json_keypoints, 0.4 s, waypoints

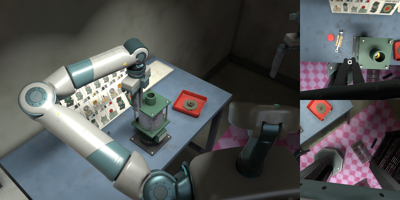R 455 -344 419, 1 0 -100, 0 -100 0, 128. L 459 258 313, 1 0 -100, 79 -62 0, 12. Base. Camera -313 318 1088, 71 -10 -69, -14 -99 0
{"right": {"points": [454.2, -344.2, 538.7, 454.9, -270.5, 418.5, 454.9, -418.5, 418.8]}, "left": {"points": [457.7, 257.5, 432.9, 471.3, 248.1, 313.0, 446.0, 267.9, 312.9]}, "base": [0.0, 0.0, 0.000]}

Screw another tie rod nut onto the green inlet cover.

{"right": {"points": [455.0, -345.3, 538.4, 455.0, -271.2, 418.4, 454.9, -419.2, 418.3]}, "left": {"points": [460.0, 198.5, 407.8, 470.1, 197.7, 287.8, 450.2, 199.8, 287.8]}, "base": [0.0, -0.2, -0.001]}
